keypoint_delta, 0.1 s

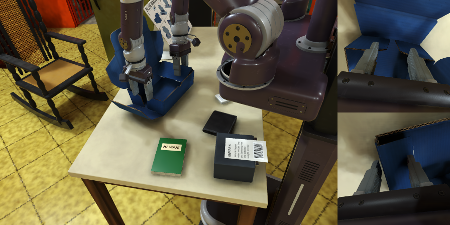R -6 570 918, -4 97 -26, -55 -24 -80, 51. L -159 547 744, -1 100 2, -84 -2 55, 58. Base. Camera 634, -7 66 75, 99 11 0

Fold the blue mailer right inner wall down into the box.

R488515496536494506528504498 L500511500499502500506500495 B500500500
